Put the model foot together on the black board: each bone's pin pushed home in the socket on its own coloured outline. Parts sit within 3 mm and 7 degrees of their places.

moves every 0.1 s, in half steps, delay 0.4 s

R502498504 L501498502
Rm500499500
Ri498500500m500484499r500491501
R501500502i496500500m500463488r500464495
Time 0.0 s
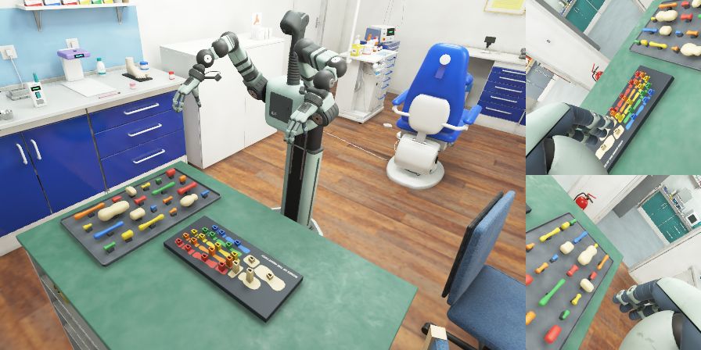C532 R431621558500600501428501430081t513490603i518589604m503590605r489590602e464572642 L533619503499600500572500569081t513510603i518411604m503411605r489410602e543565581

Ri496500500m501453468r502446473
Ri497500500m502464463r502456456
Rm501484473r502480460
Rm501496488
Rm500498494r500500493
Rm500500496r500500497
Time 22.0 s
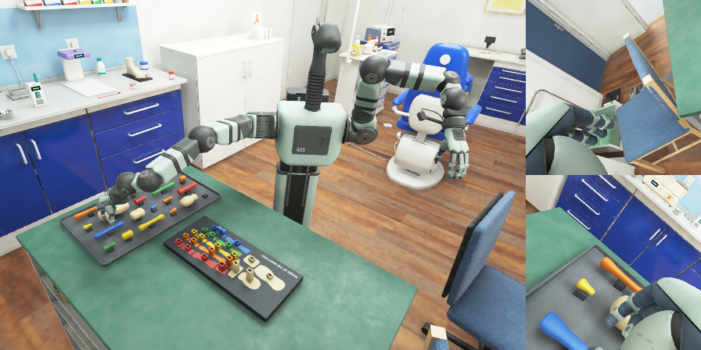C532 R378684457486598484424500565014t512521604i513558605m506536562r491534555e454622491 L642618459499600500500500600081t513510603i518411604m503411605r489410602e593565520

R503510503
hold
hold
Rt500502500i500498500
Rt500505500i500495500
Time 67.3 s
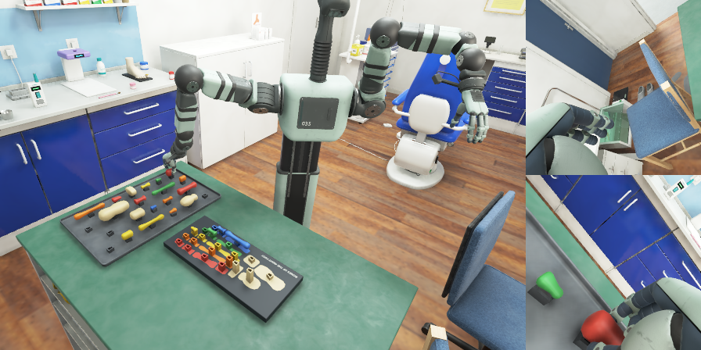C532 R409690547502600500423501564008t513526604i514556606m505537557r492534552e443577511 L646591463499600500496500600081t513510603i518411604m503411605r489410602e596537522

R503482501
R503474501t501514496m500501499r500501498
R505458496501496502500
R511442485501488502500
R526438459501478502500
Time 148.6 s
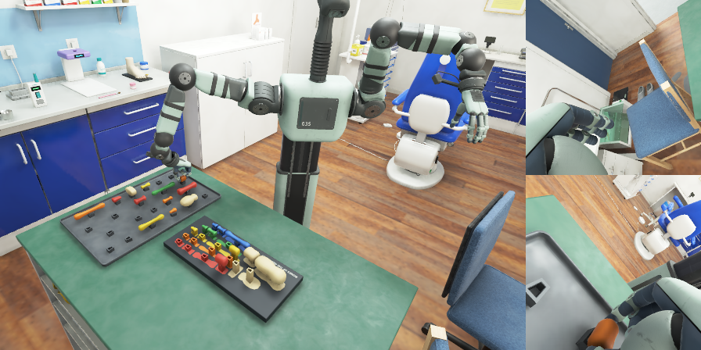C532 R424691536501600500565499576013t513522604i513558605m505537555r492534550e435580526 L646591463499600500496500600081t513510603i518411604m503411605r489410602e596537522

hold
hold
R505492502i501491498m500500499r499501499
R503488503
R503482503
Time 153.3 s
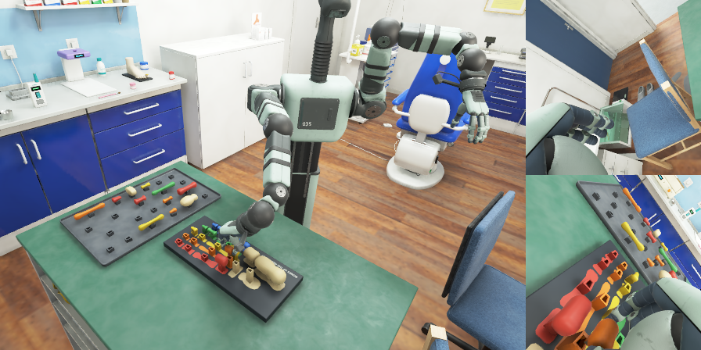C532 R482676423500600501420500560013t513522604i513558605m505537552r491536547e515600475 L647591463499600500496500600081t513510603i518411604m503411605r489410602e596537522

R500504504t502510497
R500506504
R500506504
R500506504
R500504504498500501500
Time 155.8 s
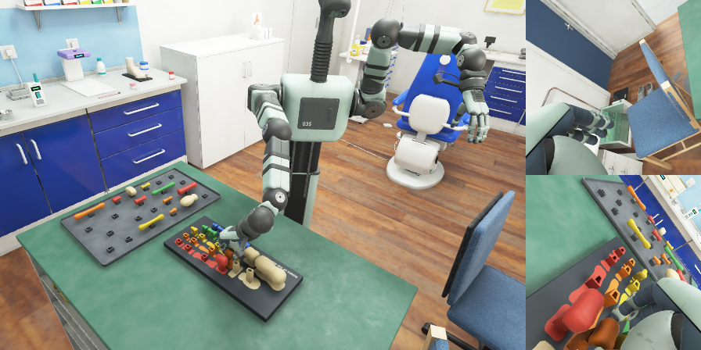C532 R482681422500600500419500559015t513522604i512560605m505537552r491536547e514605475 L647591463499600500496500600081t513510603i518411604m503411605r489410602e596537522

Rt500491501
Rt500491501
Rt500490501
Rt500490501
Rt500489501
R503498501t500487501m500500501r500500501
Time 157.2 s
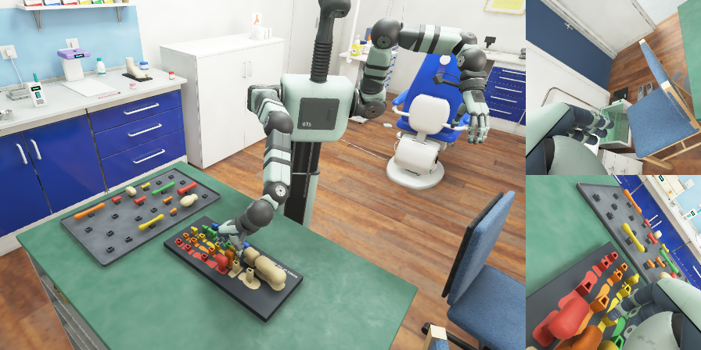C532 R479674426500600500419500559042t513499604i512571606m505536560r491534552e514590476 L647591463499600500496500600081t513510603i518411604m503411605r489410602e596537522

R442500597
R442498597502502499500
R441498600500504500500
R441498600500504500500
R443498599
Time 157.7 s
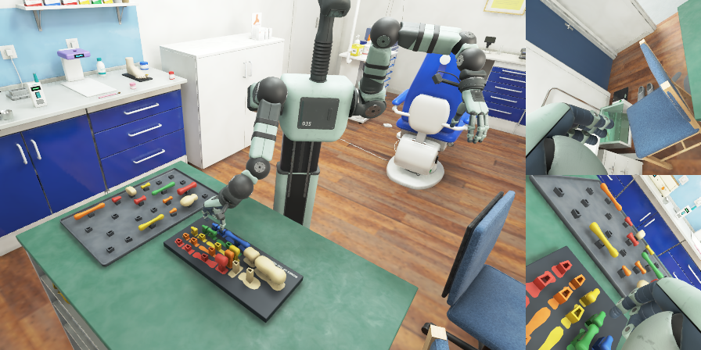C532 R464672451499600500421500561035t513507604i512572605m505536562r492534555e505571482 L647591463499600500496500600081t513510603i518411604m503411605r489410602e596537522

R442498597500502500500e463482515
R442500595500504500500
R446504591
R454518579501502502500
R465530562501502502500
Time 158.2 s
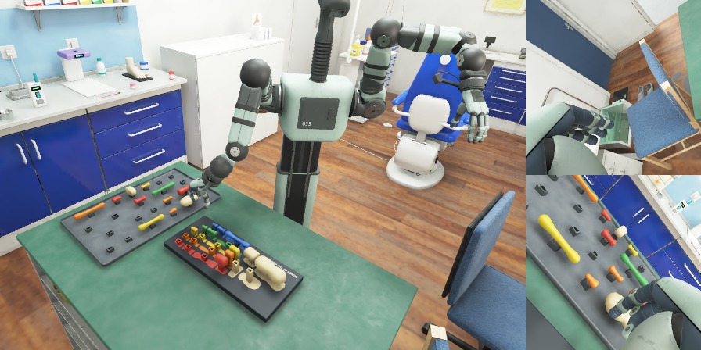C532 R447672480500600500422500563035t513507604i512572605m505536562r492534555e493562487 L647591463499600500496500600081t513510603i518411604m503411605r489410602e596537522

R480538536
R493538516
R500524504
hold
hold
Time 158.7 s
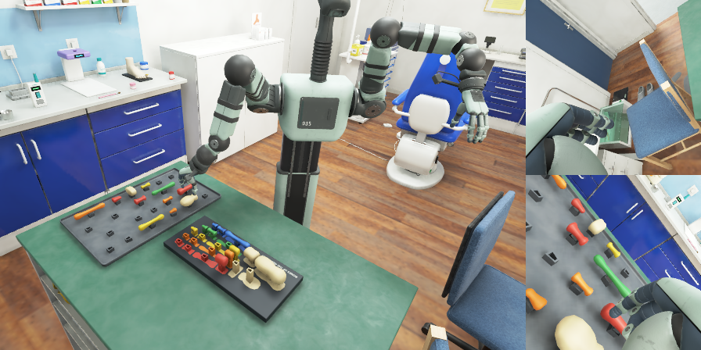C532 R437676497500600500424500565035t513507604i512572605m505536562r492534555e483565487 L646591463499600500496500600081t513510603i518411604m503411605r489410602e596537522

hold
R501498502
hold
R502500499
R501500497
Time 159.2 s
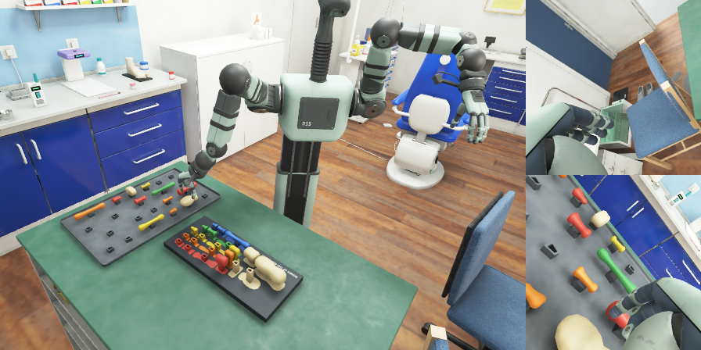C532 R436681498500600500424500565035t513507604i512572605m505536562r492534555e482568486 L647591463499600500496500600081t513510603i518411604m503411605r489410602e596537522

R502498499
hold
hold
hold
R498510505
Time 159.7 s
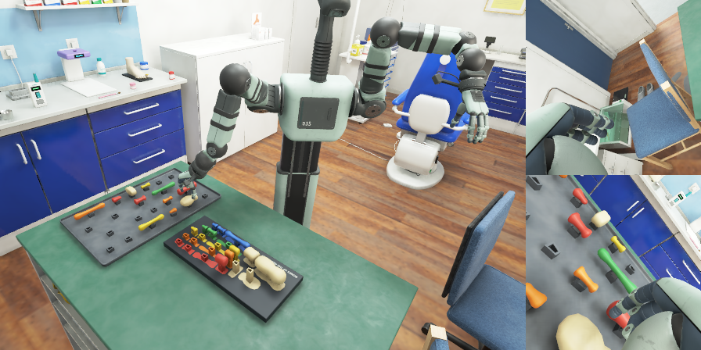C532 R436681497500600500424500565035t513507604i512572605m505536562r492534555e482568486 L646591463499600500496500600081t513510603i518411604m503411605r489410602e596537522

R497524508
R497530508501500497500
R497530503
R499524503
R502518504
R503510501
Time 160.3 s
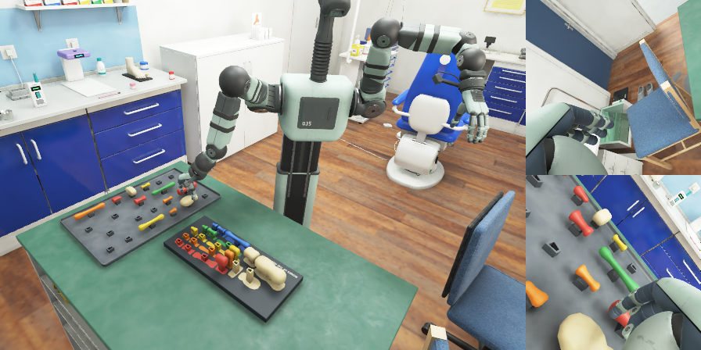C532 R436684498500600500424500565035t513507604i512572605m505536562r492534555e480572484 L647591463499600500496500600081t513510603i518411604m503411605r489410602e596537522

R503504501
hold
hold
Rt500503500i500497500
Rt500505500i500496500
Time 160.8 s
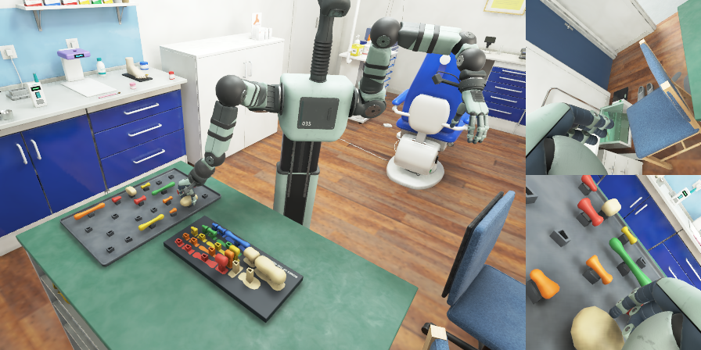C532 R436689498501600501424500565035t513507604i512572605m505536562r492534555e479576483 L646591463499600500496500600081t513510603i518411604m503411605r489410602e596537522

Ri500496500
Rt500505500i500495500
Rt500504500i500495500
Rt500504500i500495500
Rt500504500i500494500
Rt500499500i500494500
Rt500503500i501495499
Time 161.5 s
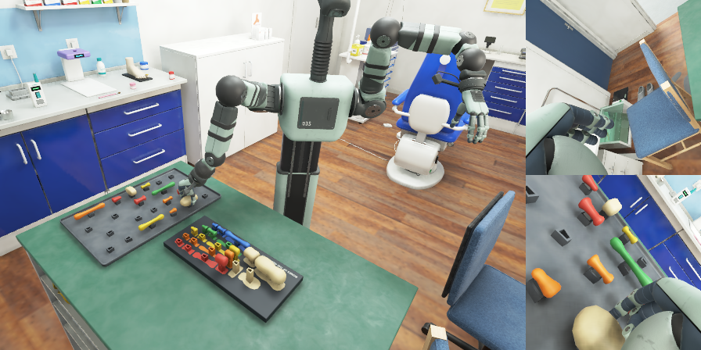C532 R436689498501600501424500565027t513512604i512566605m505536562r492534555e479576483 L647591463499600500496500600081t513510603i518411604m503411605r489410602e596537522

Rt501512498i502489497m500500498r500500499
Rt501521496i502483496m500500497r500500497
Rt502522495i502482495
Rt502522495i502481495m500500497
Rm500500497r500500498
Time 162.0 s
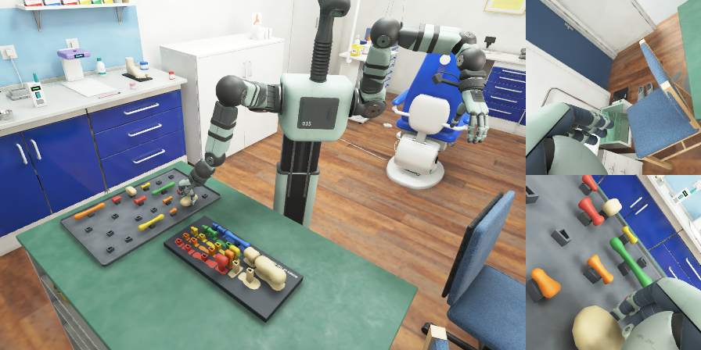C532 R436689498501600501424500565023t513513604i513561605m505536562r492534555e479576483 L646591463499600500496500600081t513510603i518411604m503411605r489410602e596537522

Rr500500498
Rm500500497r500500498
hold
Rm500500498r500500498
hold
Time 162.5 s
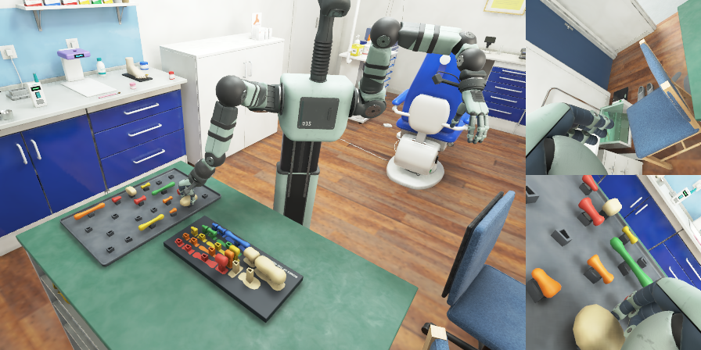C532 R436689498501600501424500565021t513515604i512561605m505536556r492534551e479576483 L646591463499600500496500600081t513510603i518411604m503411605r489410602e596537522

R502500504m500501498r500501498
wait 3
R502494504i503480495r499501499
R502488504
R499482503
R500474500
R505454496501494502500
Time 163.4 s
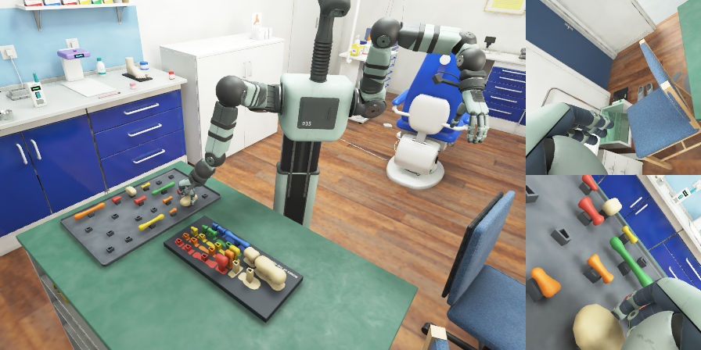C532 R436689498501600501424500565022t513515604i513561605m505537553r492535548e479576483 L647591463499600500496500600081t513510603i518411604m503411605r489410602e596537522

R511434489501484502500
R523428471500474500500
R535432453500466500500
R546448438500462500500
R551464429501460502500
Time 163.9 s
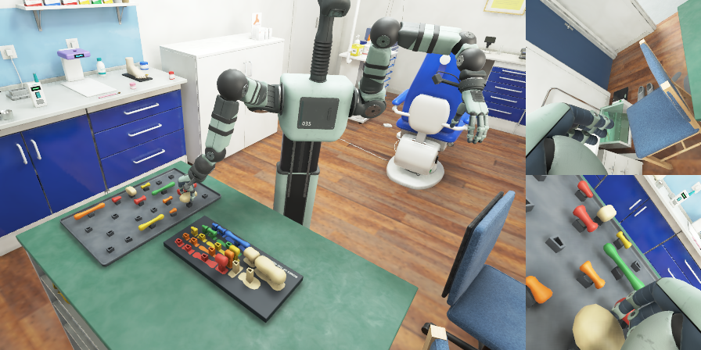C532 R436682497500600501422500562022t513515604i514561605m505537553r491536547e483567486 L646591463499600500496500600081t513510603i518411604m503411605r489410602e596537522

R553478424500460500500
R554486422500462500500
R555492424500462500500
R556498425500462500500
R555500424500462500500
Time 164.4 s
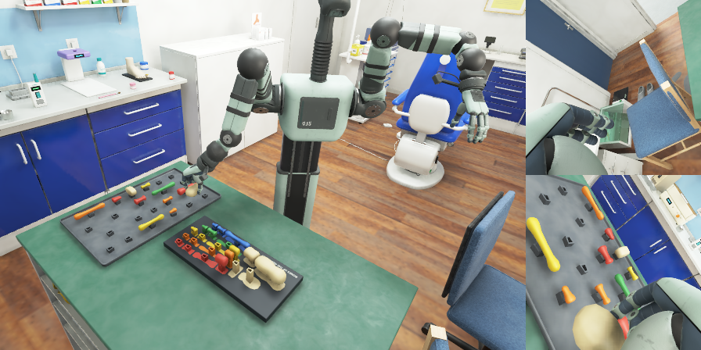C532 R447668482499600501406499533022t513515604i514561605m505537553r491536547e499557490 L647591463499600500496500600081t513510603i518411604m503411605r489410602e596537522

R555498424500462500500
R555498424500462500500
R553498424498462501500
R553498424498462501500
R555498424499462498500
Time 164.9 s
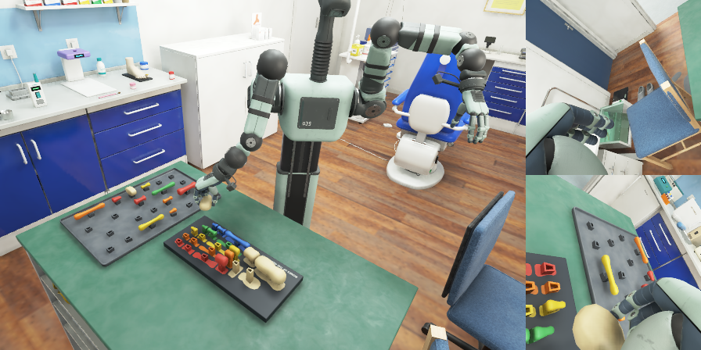C532 R463667459499600502400499495022t513515604i514561605m505537553r491536547e511559489 L647591463499600500496500600081t513510603i518411604m503411605r489410602e596537522

R554498422499460498500
R553498422498460501500e502520488
R553500424498462501500t503521495m500501500r500501500
R553498424500462500500
R553498424500462500500
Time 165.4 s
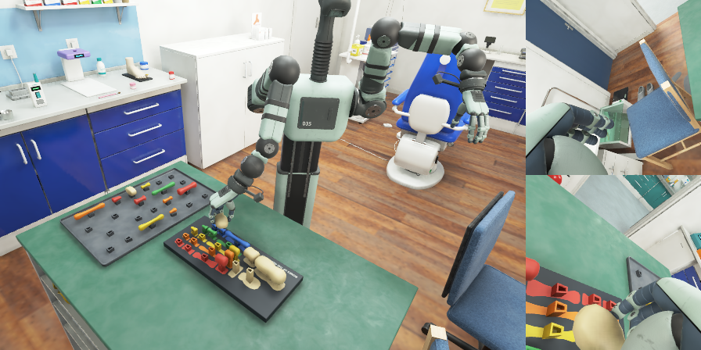C532 R476667440499600501407499464022t513515604i514561605m505537553r491536547e518563488 L647591463499600500496500600081t513510603i518411604m503411605r489410602e596537522

R552498425498462501500
R547502431498464501500
R541506442499470498500
R526518463499482498500
R511528485498492501500
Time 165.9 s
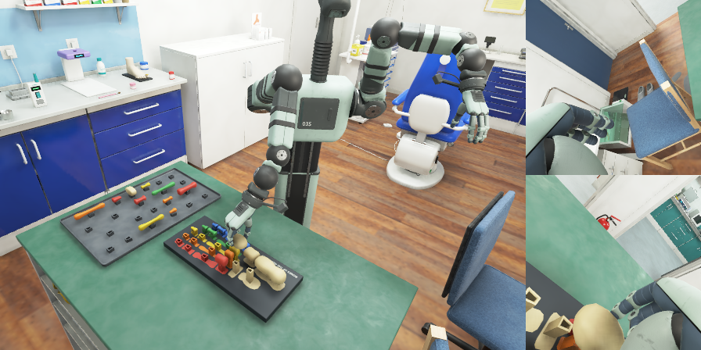C532 R492667416498600501428499430022t514515604i514561605m505538553r491537547e520569485 L647591463499600500496500600081t513510603i518411604m503411605r489410602e596537522

R503520497
R499506503
R499498503499500498500
hold
hold
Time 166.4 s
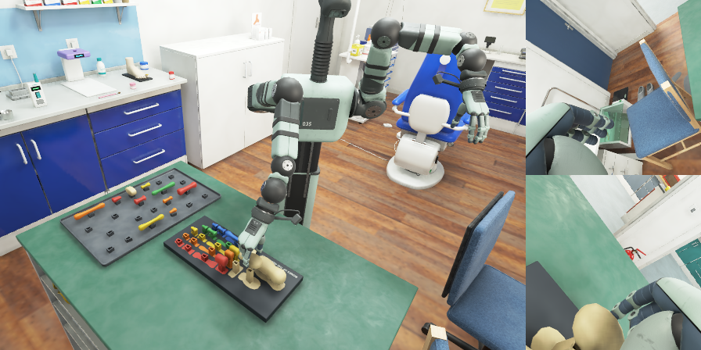C532 R498672407497600500440499420022t514515604i514561605m505538553r491537547e520577481 L647591463499600500496500600081t513510603i518411604m503411605r489410602e596537522

R499498503
hold
R497498503
hold
hold
hold
